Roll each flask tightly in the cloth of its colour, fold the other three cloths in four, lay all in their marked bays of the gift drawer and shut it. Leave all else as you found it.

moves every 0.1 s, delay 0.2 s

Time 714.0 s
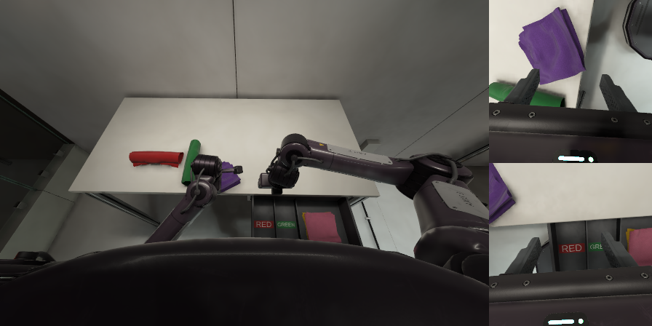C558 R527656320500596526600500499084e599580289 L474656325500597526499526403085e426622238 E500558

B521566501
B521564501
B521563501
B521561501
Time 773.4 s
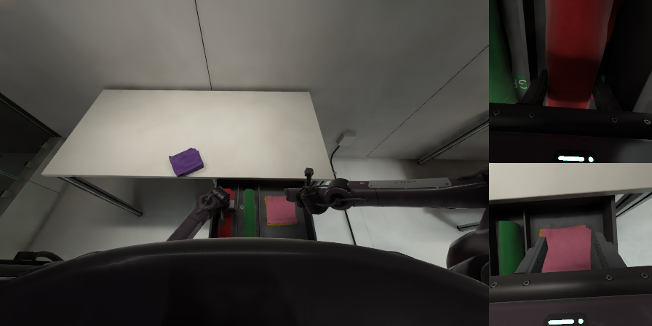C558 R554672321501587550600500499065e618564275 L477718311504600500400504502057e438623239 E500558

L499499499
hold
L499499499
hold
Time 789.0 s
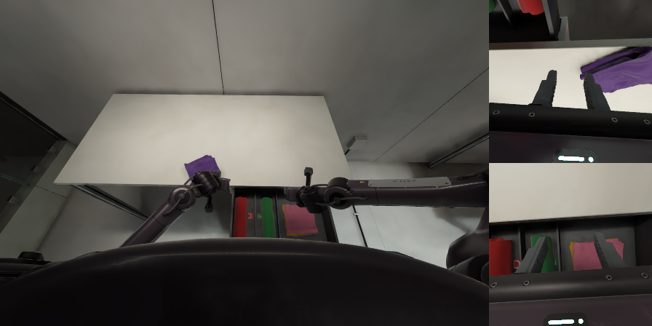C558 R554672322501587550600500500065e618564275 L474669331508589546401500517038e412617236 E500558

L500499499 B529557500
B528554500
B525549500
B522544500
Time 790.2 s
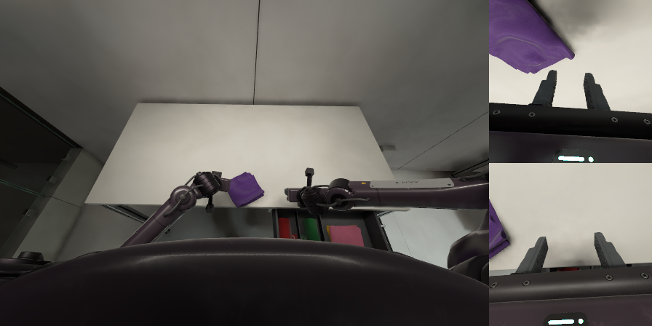C558 R555672321501587550600500499065e619564274 L475668330508589546401500517038e412616236 E500558

hold
hold
hold
hold
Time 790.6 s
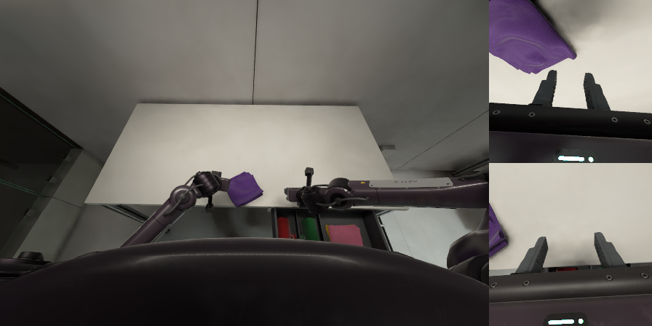C558 R554672321501587550600500499065e619564275 L474669330508589546401500517038e412617236 E500558

hold
L502500500
L504500502
L509502504499501500500
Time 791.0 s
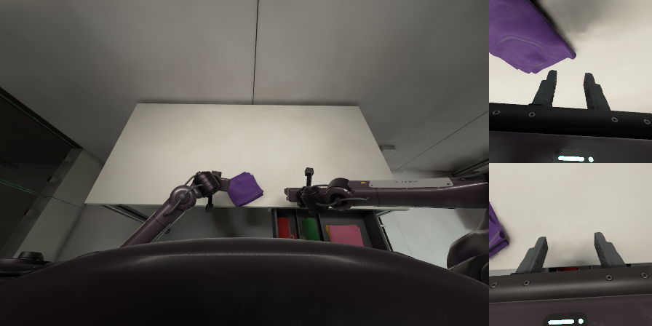C558 R554672321501587550600500499065e618564275 L475669331508589546401500517038e412617237 E500558

L514504506498502500500
L519505509498502501500
L522505512498502501500
L524506512498502500500
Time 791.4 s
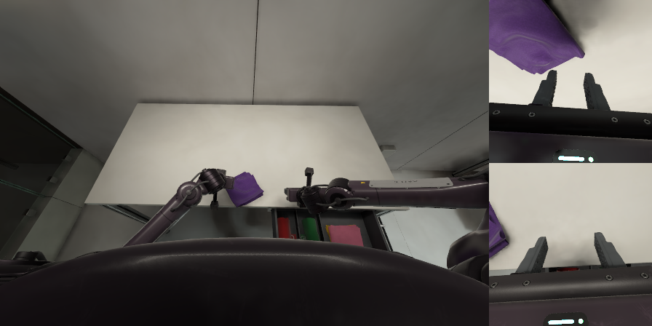C558 R554672321501587550600500499065e619564275 L481670334508590543402500519038e417619242 E500558

L525506512497502500500
L524506512497502500500
L523505511498502500500
L519505509498502500500
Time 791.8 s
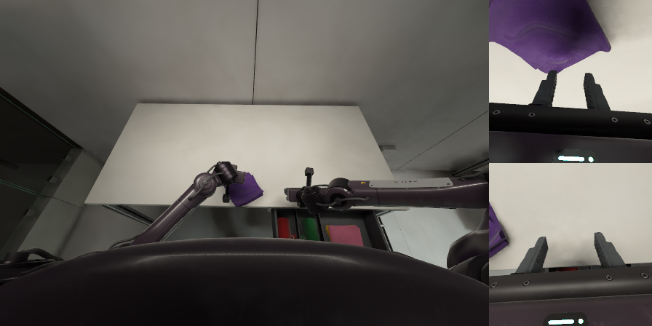C558 R554672321501587550600500499065e618564275 L492673340509592539402500522038e427620251 E500558

L515503507
L510502505499501500500
L506501502
hold
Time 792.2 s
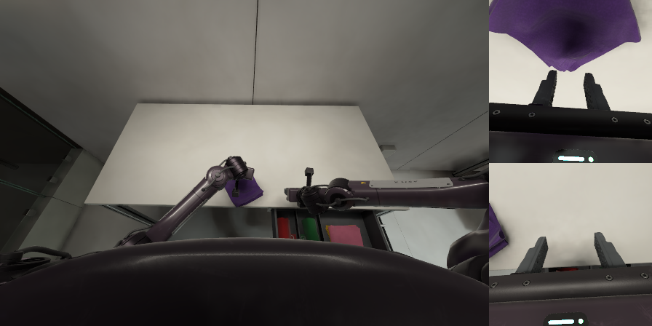C558 R554672321501587550600500499065e618564275 L499676343509593536403500524038e433620257 E500558

hold
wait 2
L500501500
L500502501500499500500
L501504502500498500500e505500503
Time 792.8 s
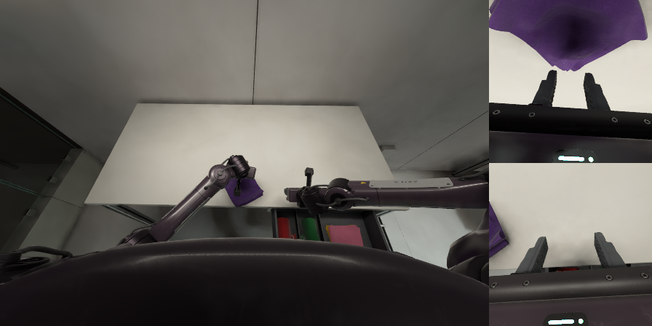C558 R554672321501587550600500499065e618564275 L500676344509593536403500525038e434620257 E500558

L503506503500497500500e506499505
L504509503501496500500e506498508
L503511504501495500500
L501513503500495500500
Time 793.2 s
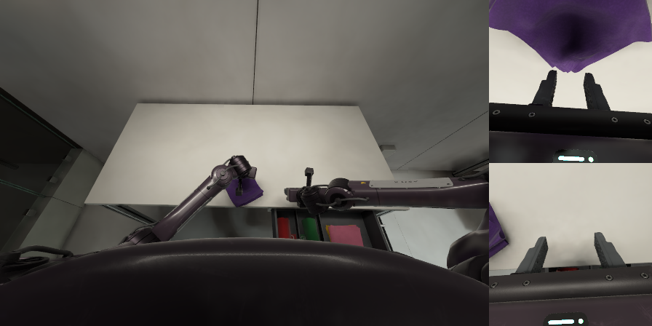C558 R554672321500587550600500499065e618564275 L501678345508593537402500521038e436620259 E500558

L500513503500496500500
L500512502
L500509500500499500500
L499506499
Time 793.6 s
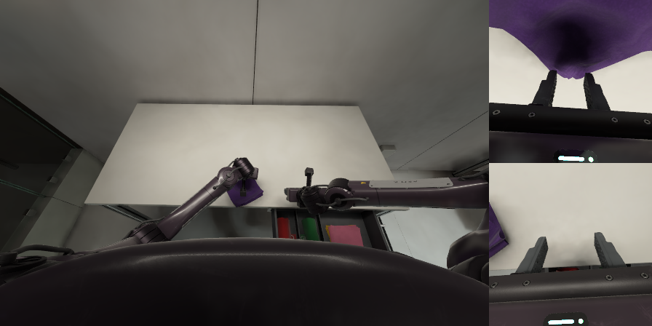C558 R554672321501587550600500499065e618564275 L502685347505593537401500514038e438619262 E500558

R499499499 L499503499
hold
hold
hold
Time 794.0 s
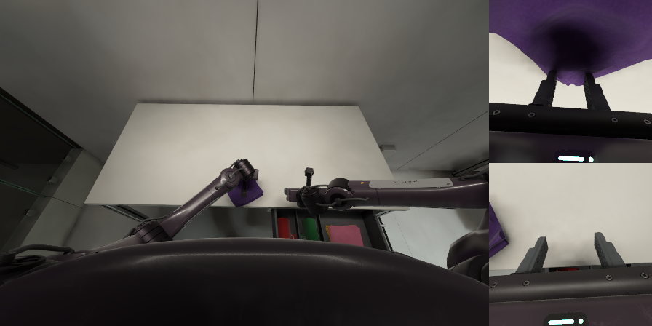C558 R554672321501587550600500499065e618564275 L502687347505593537401500514037e438619262 E500558

L499502499
L499504499
L499504499
L499505499
hold
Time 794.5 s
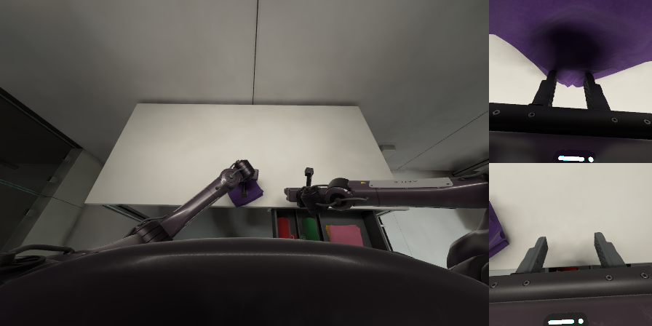C558 R554672321501587550600500499065e618564275 L503688348505593537401500514037e438619263 E500558

hold
L498504499
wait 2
L498504498500500500493
hold
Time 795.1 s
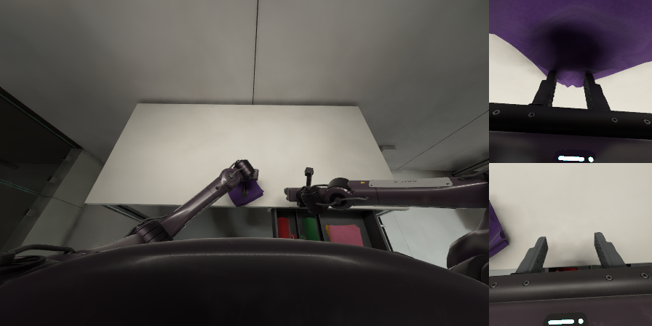C558 R554672322500587550600500500065e618564275 L503688348505593537401500514037e438619263 E500558

hold
L498504499500500501504
L498504499500500501504
L498503498499500500504
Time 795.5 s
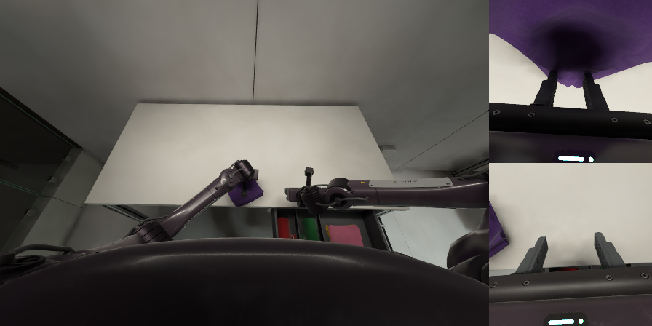C558 R554672322501587550600500499065e618564275 L503688348505592538401500514031e438619263 E500558

hold
L498504499500500501504
L497504499500500501504
L497504498500500500504
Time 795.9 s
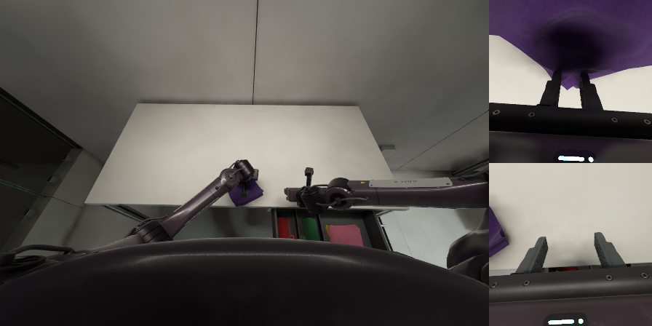C558 R554672322501587550600500499065e618564275 L503688348505593538401500514023e438619263 E500558

L497504498500500500504
L497504498499500501504
L497504498499500501504
L497504498499500501504
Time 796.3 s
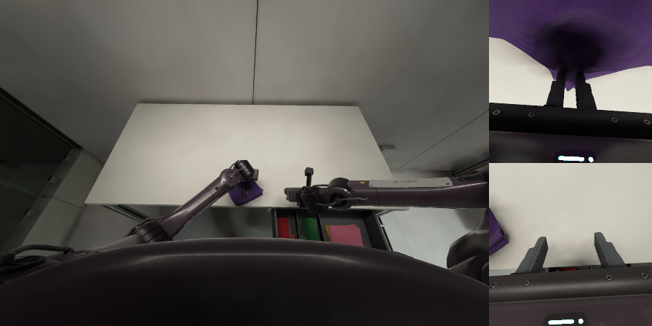C558 R554672322501587550600500499065e618564275 L503688348506592538401500514012e438619263 E500558

L497504498500500501504
L497504498500500500504
L497504498499500500504
hold
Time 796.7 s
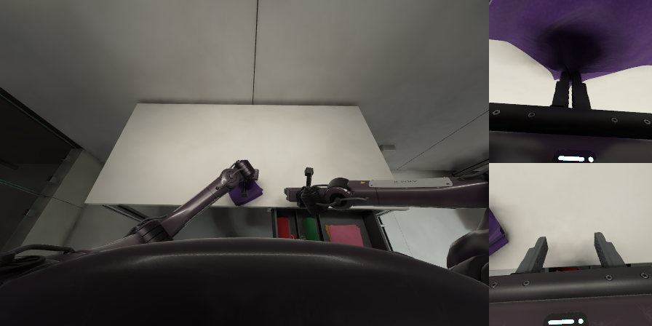C558 R554672322500587550600500499065e618564275 L503688348506592538401500514004e438619263 E500558

L497504498500500501504
hold
hold
hold
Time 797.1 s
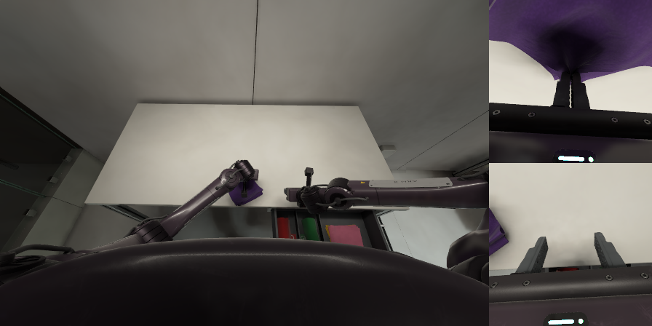C558 R554672321500587550600500499065e618564275 L503688348506592538401500514002e438619263 E500558

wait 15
L497503498
hold
L497504499
hold
L497504498
hold
hold
R499499499 L498499499
L497496498
L496490498
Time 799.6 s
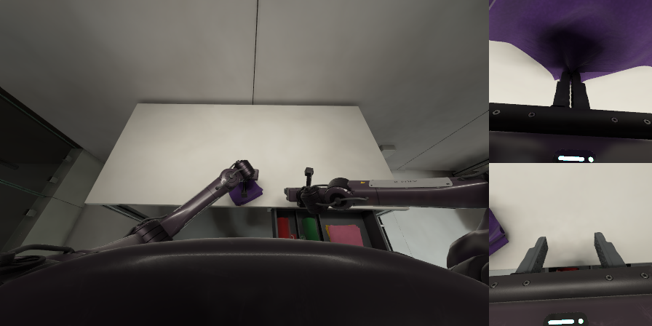C558 R554672322501587550600500499065e618564275 L503688348506592538401500514002e438619263 E500558

L497481498499500500500
L498473498500501500500
L498468498502503500500
L497466498505505499500
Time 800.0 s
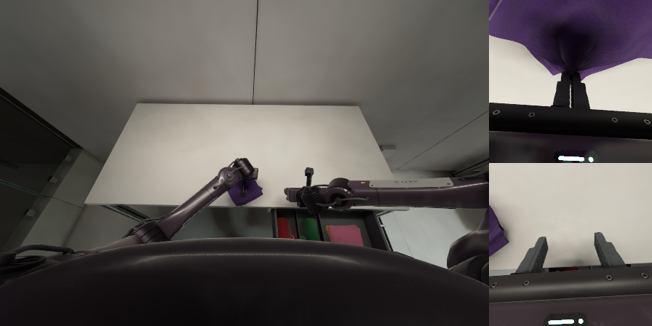C558 R554671321501587550600500500065e618564274 L502682347505593537401500514002e436619261 E500558

L497465499508507497500
L496465498509509497500e485501490
L495465497509509497500
R499499499 L496465497509509497500
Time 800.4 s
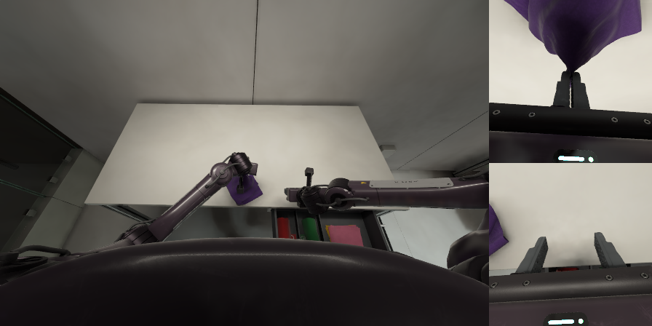C558 R554671321501587550600500499065e618564275 L501666347511589545403501523002e429619258 E500558

L495465497509509497500
L495465497510510497500
L495466497510511497500e492500486
L495468497508512496500e504504482
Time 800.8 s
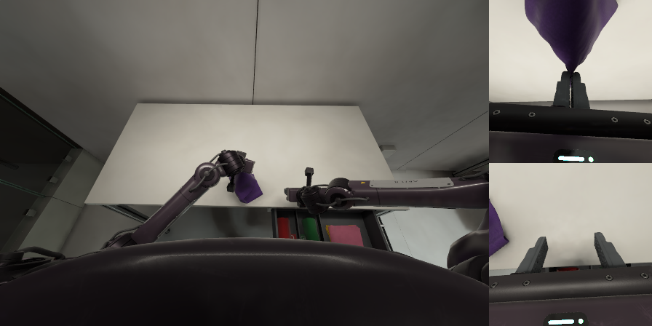C558 R554671321500587550600500500065e618564275 L499651346522581554407501537002e422619253 E500558

L496470497506512495500
L495472497505513494500
L495474497505513494500
L495475496506513495500
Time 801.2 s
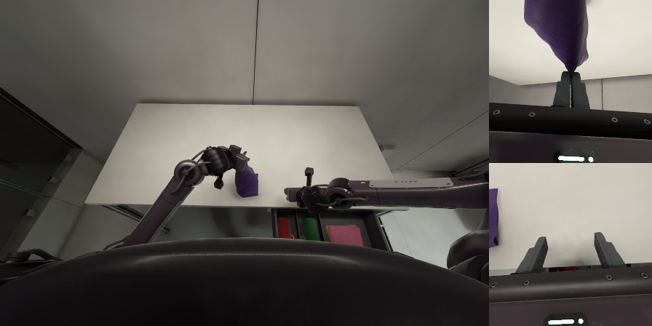C558 R554671321501587550600500499065e619564275 L498637345538572558415501553002e426621246 E500558

L494475496506513495500e504500508
L493475496505513495500e501499512
L494475496505514495500
L495475496505514495500e483492518
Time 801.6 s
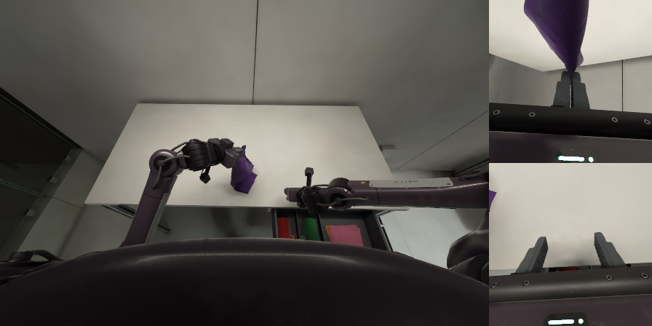C558 R554671321500587550600500500065e618564275 L495625344554563555428502569002e428621247 E500558

L494474496505513494500e474489518
L494473497505513494500e472487519
L495472497505514494500e473485520
L495472496504514494500e475482522
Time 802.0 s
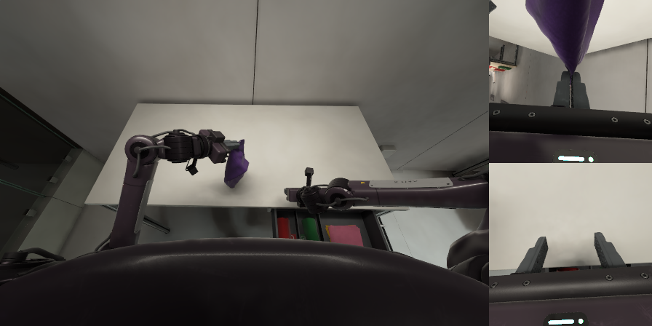C558 R554672321501587550600500500065e618564275 L493614342570554547444501583002e418617254 E500558

L495472496503514495500e476480523
L495470496502514494500e475477524
L496470496501515494500e475474523
L496471496502514495500e479474522
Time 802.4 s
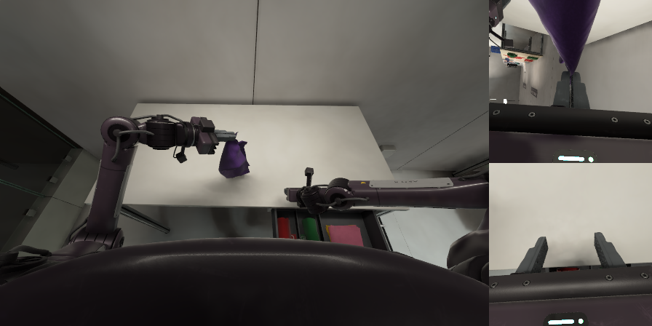C558 R554671321501587550600500499065e619564275 L491602341582546533462500593002e407608264 E500558

L495471496502513495500e484476520
L496475496501512495500e488479517
L497480496501509496500e490481513
L498486497501506497500e492485509
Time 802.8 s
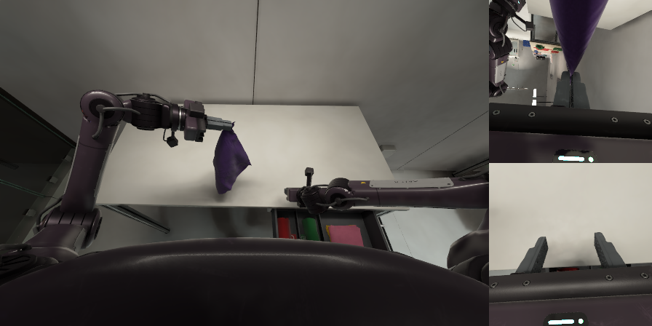C558 R554671321501587550600500499065e619564274 L489589340591538516482500598002e399598272 E500558

L499491498501504498500e495490506
Le498495504
hold
hold
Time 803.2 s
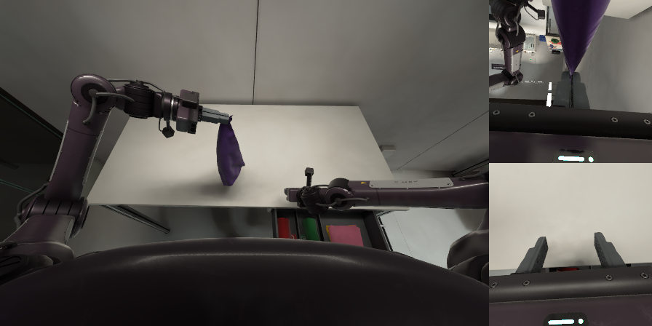C558 R554671321501587550600500499065e619564274 L489584339593535509491500600002e396593274 E500558

hold
hold
hold
hold
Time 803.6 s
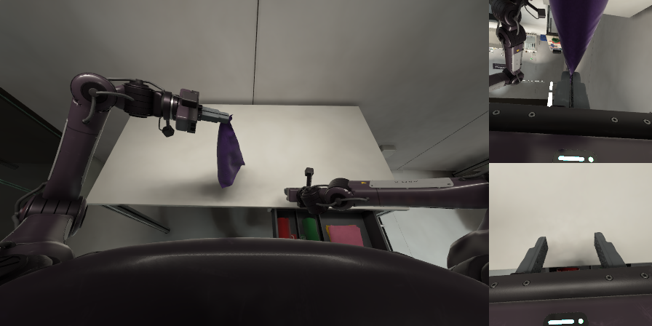C558 R554671321501587550600500499065e619564274 L489584340593535509491500600002e396593274 E500558

hold
hold
L500499498
hold
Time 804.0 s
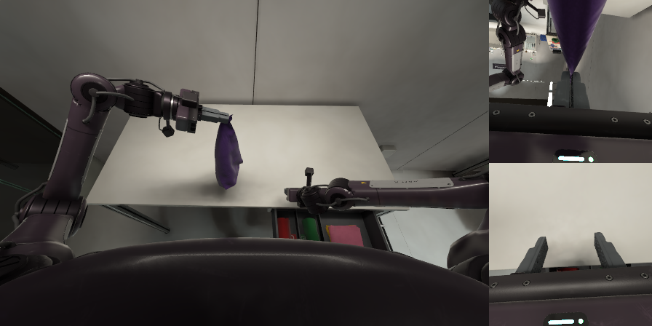C558 R554671321501587550600500499065e619564274 L489584340593535509491500600002e396593274 E500558

hold
L500500498
hold
hold
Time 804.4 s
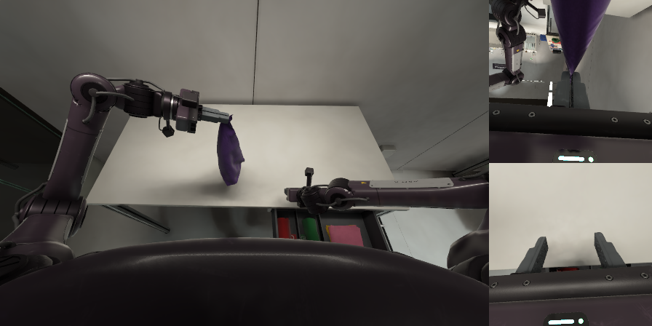C558 R554671321501587550600500499065e619564274 L489584339593535509491500600002e396593274 E500558

hold
hold
hold
hold
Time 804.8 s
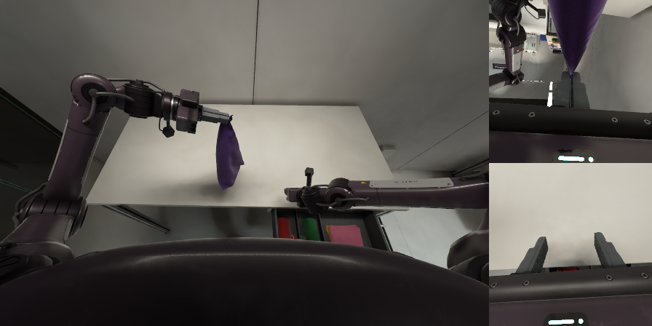C558 R554671321501587550600500499065e619564274 L489584339593535509491500600002e396593274 E500558

hold
hold
hold
hold
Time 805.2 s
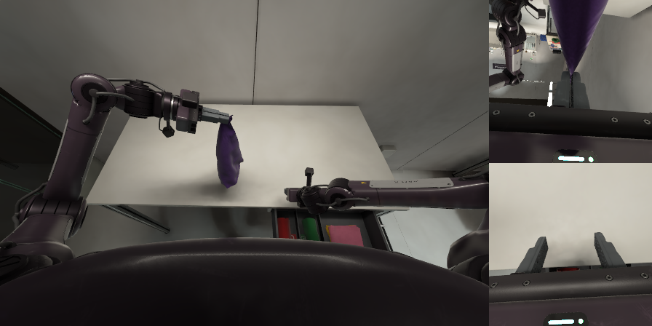C558 R554671321501587550600500499065e619564274 L489584339593535509491500600002e396593274 E500558

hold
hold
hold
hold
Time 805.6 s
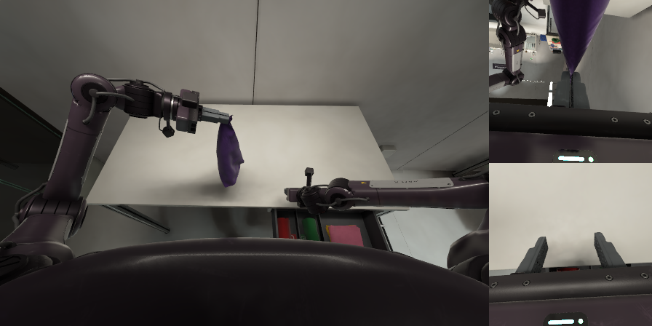C558 R554671321501587550600500499065e619564274 L489584339593535509491500600002e396593274 E500558

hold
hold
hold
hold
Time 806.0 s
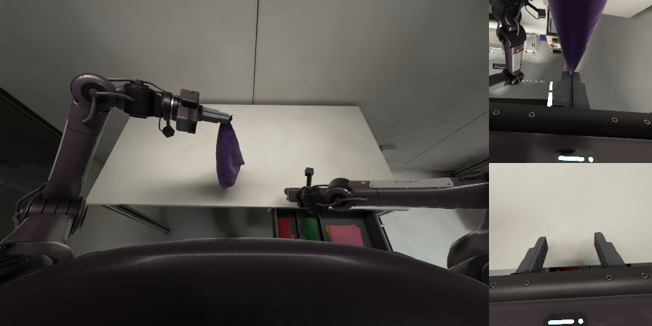C558 R554671321501587550600500499065e619564274 L489584339593535509491500600002e396593274 E500558

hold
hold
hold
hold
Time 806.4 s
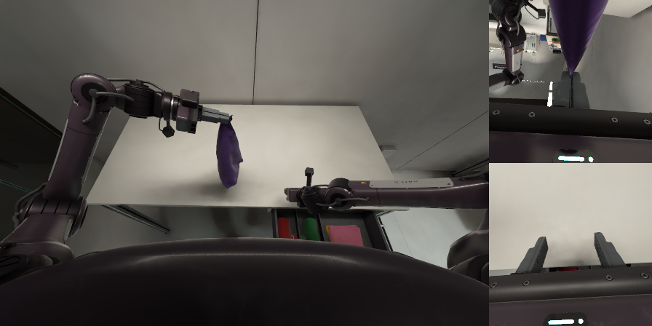C558 R554671321501587550600500499065e619564274 L489584339593535509491500600002e396593274 E500558

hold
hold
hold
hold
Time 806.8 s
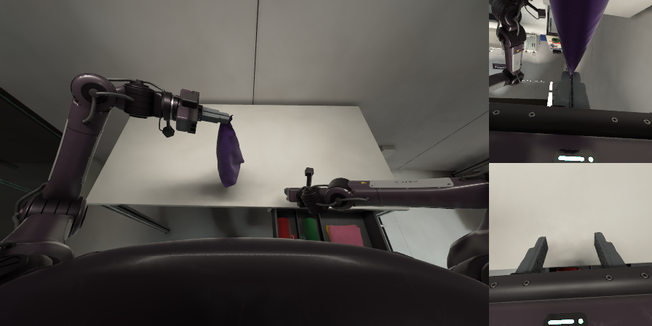C558 R554671321501587550600500499065e619564274 L489584339593535509491500600002e396593274 E500558

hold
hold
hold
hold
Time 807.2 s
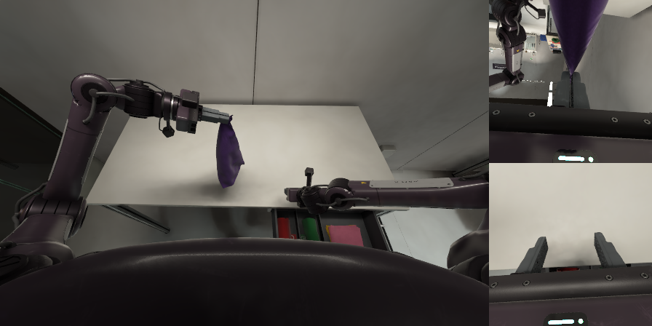C558 R554671321501587550600500499065e619564274 L489584339593535509491500600002e396593274 E500558

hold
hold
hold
R500499499500500500489
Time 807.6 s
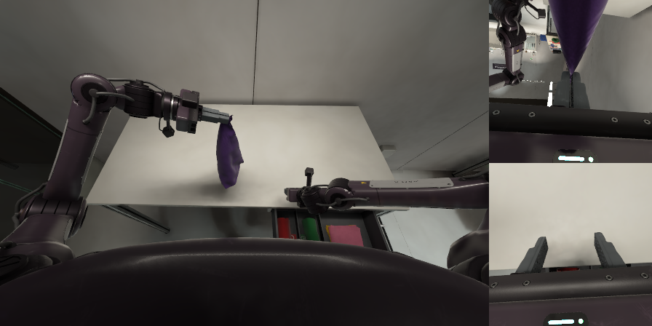C558 R554671321501587550600500499065e619564274 L489584339593535509491500600002e396593274 E500558

R500498500501499500500 L500499498500501500500
R499496500501497501500 L500499498500503500500e497492505
R497494501502495501500 L500499498500505500500e496488508
R496492503504493501500e505499492 L500498498500506500500e497487511
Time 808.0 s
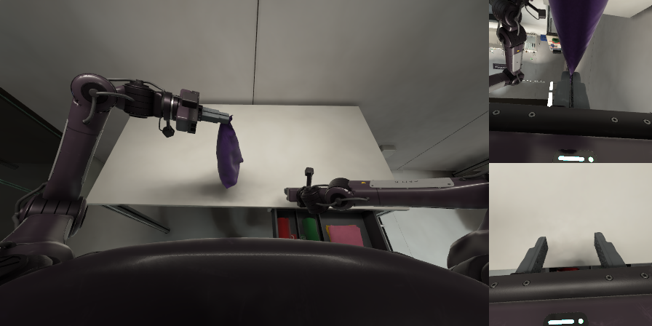C558 R554671321500586550600500501060e619563274 L489584339593535507492500600002e395592274 E500558

R495491504505490502500e508500486 L500498497500508500500e497484513
R494488504505488502500e509499484 L499498497500510500500e498481516
R493487505506487502500e508499485 L500498497500511500500e500479518
R493487505506486503500 L500498497500512501500e502478519
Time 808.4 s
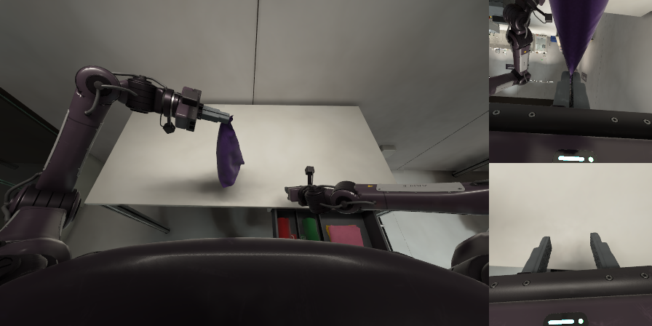C558 R553667323491583555599501514054e623563268 L489584339594535497503500600002e394585279 E500558

R492487506506486503500 L499498497501512501500e503477518
R492488506507486502500 L499499497500511500500e504477518
R492489505507486502500e504500489 L499499497500511500500e506476519
R492488505506487503500 L499499496500512500500e509475520
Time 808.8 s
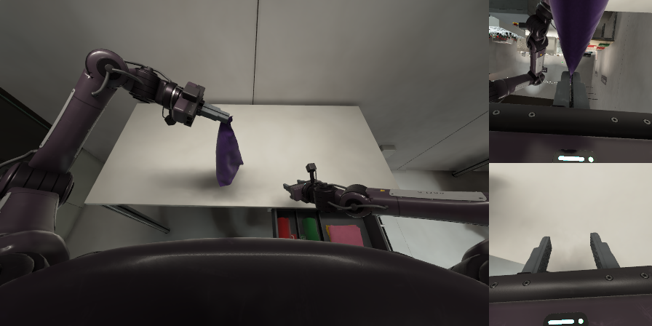C558 R549662326476578558594503535054e625561263 L489583338591536481521500598002e394575286 E500558

R492489504506487503500 L500498496500512501500e511472519
R492489505506486502500 L500499496500512501500e513470520
R492489505505486502500 L499499496500511500500e513469519
R492489505505487503500 L499498496500511500500e515463517
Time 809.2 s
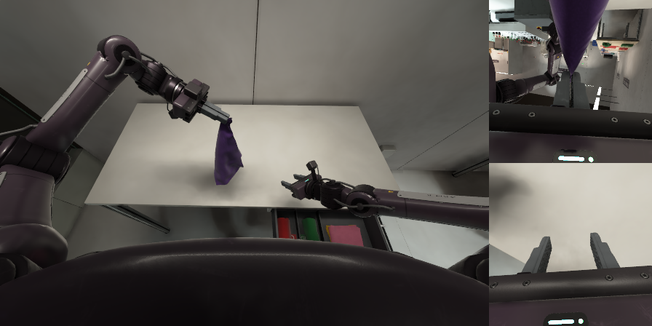C558 R545657329461571559584502554054e626560260 L489583337586536465538500593002e398564294 E500558

R491490504504487504500 L498498496501510501500e516462516
R490491503503486505500 L499499496501509501500e519464513
R490490504503486505500 L500500496500509500500e521461513
R491490504502486505500 L500499497500509500500e523459511
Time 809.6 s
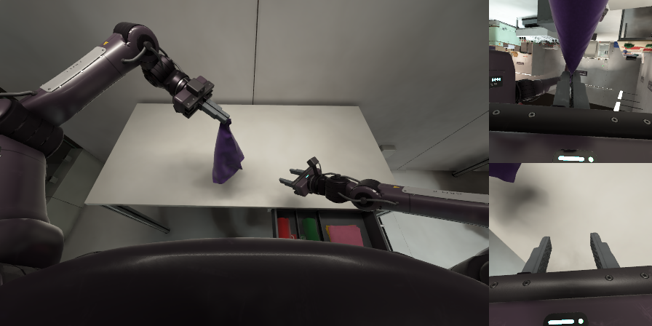C558 R542653331446565554571501570054e627559259 L488583336580536451552500585002e403549300 E500558

R491491504502486505500 L499499496501509500500
R491491504502486505500 L498500496501509501500
R490491503502486505500 L498500496500509501500e525472505
R490491504503486505500 L499500496500509500500e521480504
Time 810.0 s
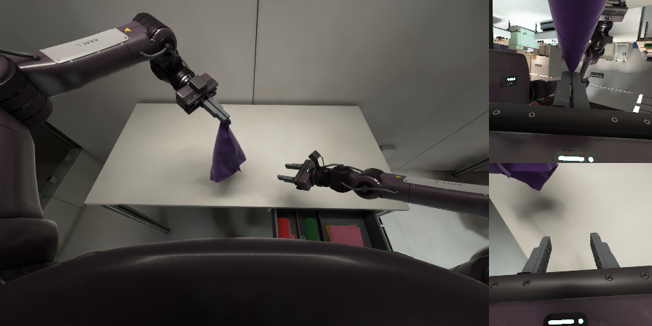C558 R538649333431558542554504584054e625558262 L488582336572537441563499577002e412533303 E500558

R489491504503486504500 L499500495500509500500e519486503
R489491503502486504500 L498500496500509500500e519489503
R490492503502486505500 L498499496500509500500e518492504
R490492504502486505500 L498499496500509500500e519494503
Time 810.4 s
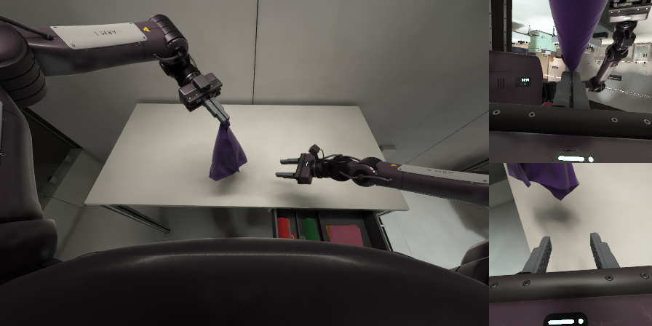C558 R533645336419552528534503594054e623558268 L488582335563537431574500567002e420525304 E500558

R490493504502486504500 L499500497501509500500e518497504
R491493503502487504500 L499499497500508500500
R492494502502489504500 L499499497500507500500
R493495502502491503500 L499499497500506500500e512501502
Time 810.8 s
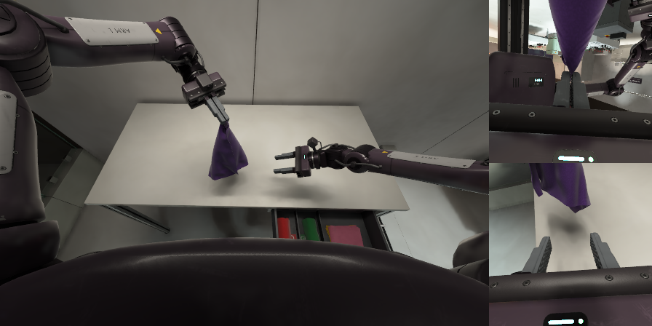C558 R529642338411545511513502599054e618559276 L488582334552537423583500556002e426522305 E500558

R495497501501494502500 L498499497500504500500
R497498500501497501500 L498500497500502500500
hold
hold
